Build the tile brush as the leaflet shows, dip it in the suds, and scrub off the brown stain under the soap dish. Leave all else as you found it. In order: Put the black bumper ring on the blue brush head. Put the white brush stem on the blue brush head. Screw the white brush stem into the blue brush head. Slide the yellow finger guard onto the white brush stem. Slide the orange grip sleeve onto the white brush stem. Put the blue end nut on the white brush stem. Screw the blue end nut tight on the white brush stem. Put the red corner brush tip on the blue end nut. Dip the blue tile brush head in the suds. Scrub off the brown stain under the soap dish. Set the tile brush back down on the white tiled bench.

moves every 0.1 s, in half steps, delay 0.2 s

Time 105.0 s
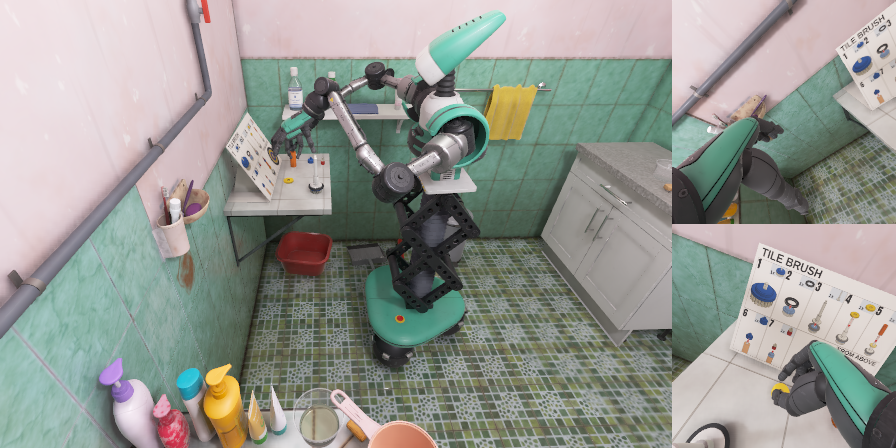C537 R450677615500594466400500498004t515532624i516558626m506544574r490540566l479539559e544601671 L466619507500600499600500502096t515512623i521394624m504394625r487393622l472396602e538622458

Rt500504500i501495500
Rt500505500i501496500
R497502503500504500500t500496500i499508500
R485508507500514500500t500489500i498516500e495512497
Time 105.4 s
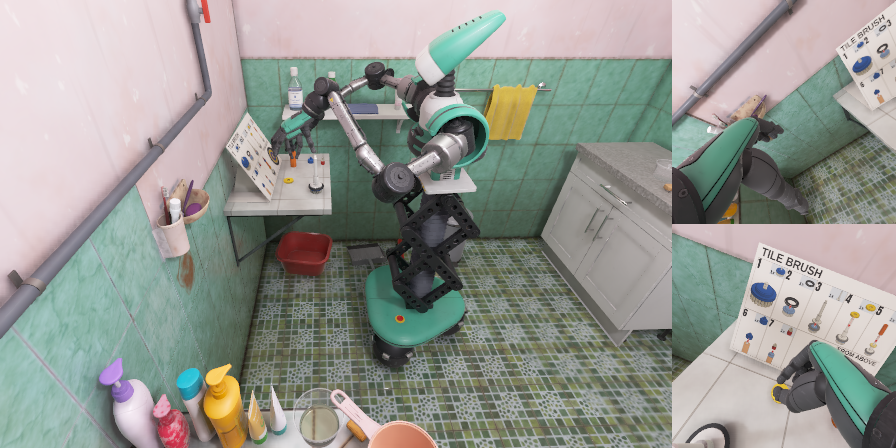C537 R450677615500594466400500498000t515536624i517553626m506544574r490540566l479539559e544601671 L466619507500600499600500502096t515512623i521394624m504394625r487393622l472396602e538622458

R478524513500530500500t500484500i498520500e490524494
R475548516500550498500t500482500i499520500e483538487
R473564516500566500500t500482500i500518500e472544478
R475574516500572502500t500485500i500515500e464548467
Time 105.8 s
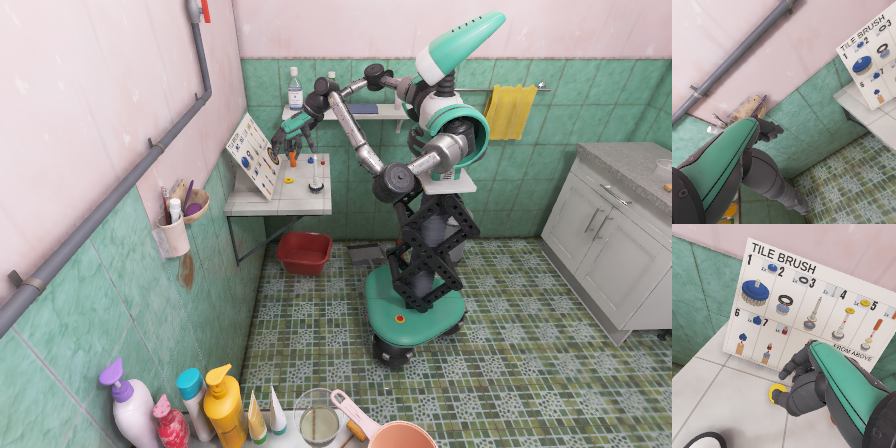C537 R446682617495594467402501518020t515523625i515572626m506544575r490540566l479539559e542605670 L466619507500600499600500502096t515512623i521394624m504394625r487393622l472396602e538622458

R476570512500564502500
R483560508500546502500
R493548504500528502500
R500524502
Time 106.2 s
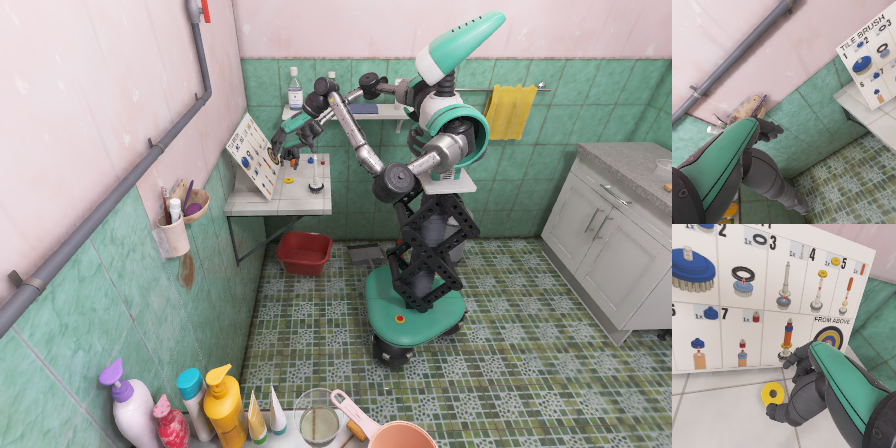C537 R441696620481594472417500556042t515508625i515586626m506544575r490540566l479539559e535614663 L466619507500600499600500502096t515512623i521394624m504394625r487393622l472396602e538622458

hold
hold
R500500500
hold
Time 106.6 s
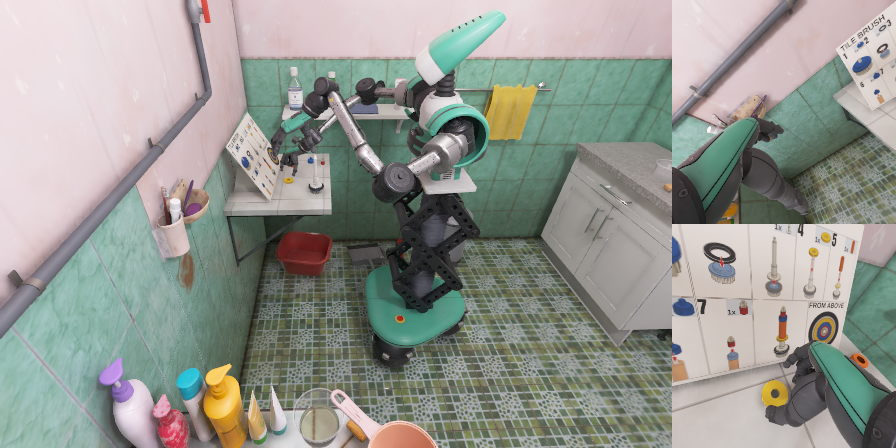C537 R441699620479594473421500561043t515508625i515586626m506544575r490540566l479539559e535616662 L466619507500600499600500502096t515512623i521394624m504394625r487393622l472396602e538622458

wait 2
R502518502
R502536502
R502546502
R500538502e491514486
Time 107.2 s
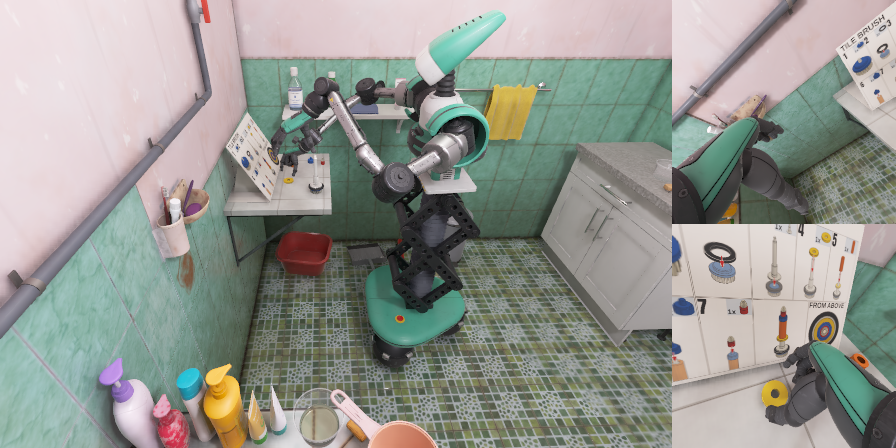C537 R441702620479594473420500561043t515507625i515586626m506544575r490540566l479539559e534618661 L466619507500600499600500502096t515512623i521394624m504394625r487393622l472396602e538622458

R500532502e491510488
R500524500e493510489
Re499510496
R502506500t500502500i500501500
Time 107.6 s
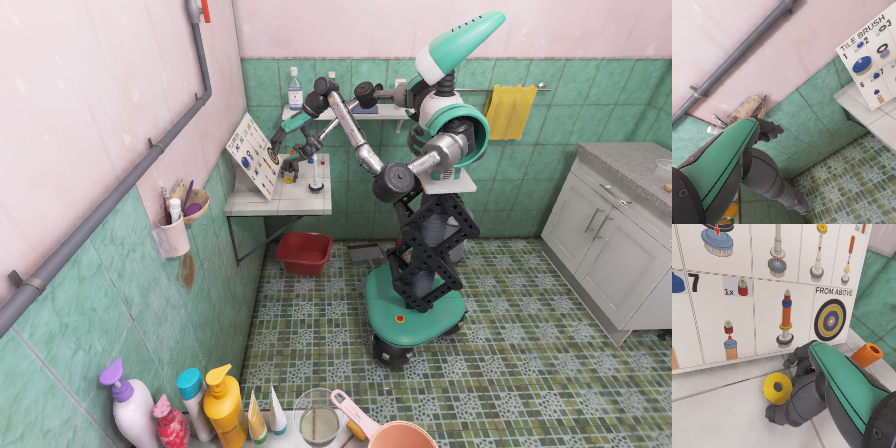C537 R441709620479594473420500561043t515507624i515586626m506544575r490540566l479539559e533621659 L466619507500600499600500502096t515512623i521394624m504394625r487393622l472396602e538622458

Rt500508500i500494500m500500498r500500499l500501499
Rt500514499i501488499m500500497r500500497l501500497
Rt500517499i501485499m500500497
Rt500511499m500500497r500500497l501501497
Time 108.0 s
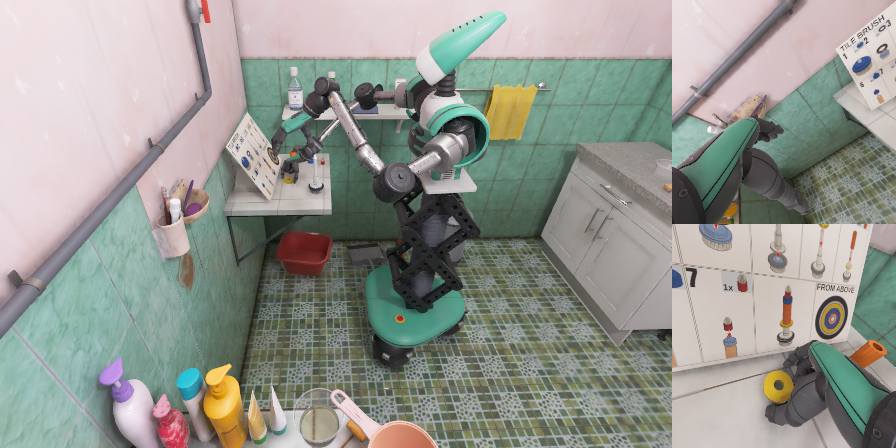C537 R441709620479594472420500560036t516512624i515582626m506544573r490540565l479539558e533621659 L466619507500600499600500502096t515512623i521394624m504394625r487393622l472396602e538622458

R500506502t499509499m500500497r500500497l501501497
Rt499501500i499503500m500500497
Rr500501499l500500499
Rt498503500i499500500l500500501
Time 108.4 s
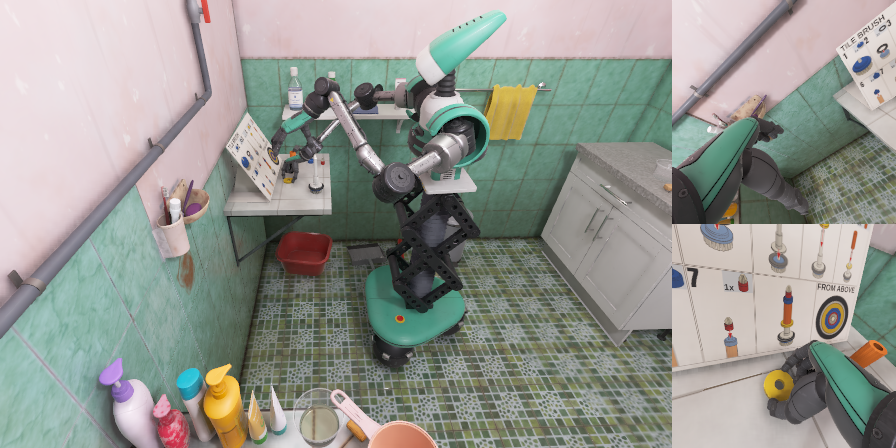C537 R441709620479594472420500560029t517517624i516577625m506544570r490540561l479540555e533621659 L466619506500600499600500502096t515512623i521394624m504394625r487393622l472396602e538622458

R500504502m500500501r499501501
Rt499504500i500497500l500500501
hold
hold
Ri500497500
hold
Rt498504500
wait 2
R500500502
R500496502t498505499i500496499
R500490502
